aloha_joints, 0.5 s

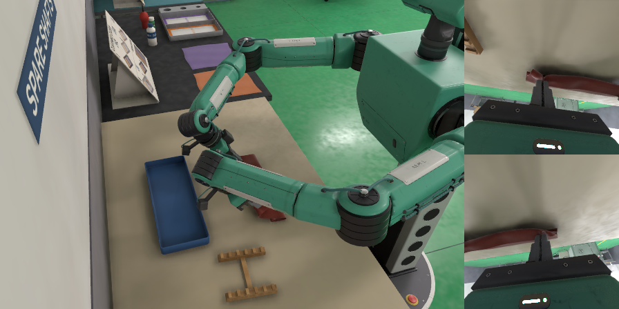R joints 87 22 -96 73 -60 106 -125, 569 -102 48, -62 1 -78, -1 -100 0, 2. L joints 88 20 -98 72 -58 105 -126, 571 94 51, -62 0 -78, 0 -100 0, 2. Torso joints 604. Base. Camera 845 779 847, -22 -73 -65, -96 28 0
[1.544, 0.351, -1.709, 1.253, -1.021, 1.836, -2.205, 0.02, 1.520, 0.376, -1.672, 1.273, -1.050, 1.849, -2.188, 0.02, 0.604, 0.000, 0.000, 0.000]

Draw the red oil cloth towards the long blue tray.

[1.495, 0.304, -1.724, 1.137, -1.045, 1.848, -2.278, 0.02, 1.471, 0.330, -1.686, 1.161, -1.079, 1.860, -2.258, 0.03, 0.607, 0.000, 0.000, 0.000]
